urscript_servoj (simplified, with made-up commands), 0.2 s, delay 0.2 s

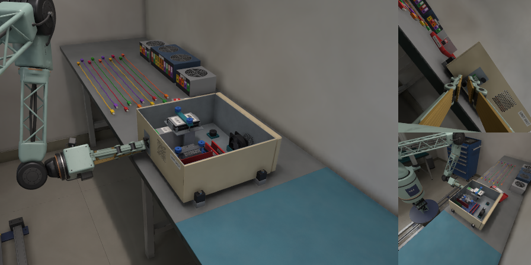R joints -59 77 131 -118 104 -21, 604 394 842, 100 0 0, 0 -69 72, 19. Torso joints 149. Base. Camera 282 -554 1512, 44 73 -52, 87 -49 5
servoj([-1.0321, 1.3454, 2.2893, -2.0523, 1.8137, -0.3737])
rq_move(228)
set_torso([0.149])
set_base([0.000, 0.000, 0.0000])

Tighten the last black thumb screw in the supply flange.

servoj([-1.0279, 1.3420, 2.3025, -2.0588, 1.8174, 0.1361])
rq_move(242)
set_base([0.000, 0.000, 0.0002])
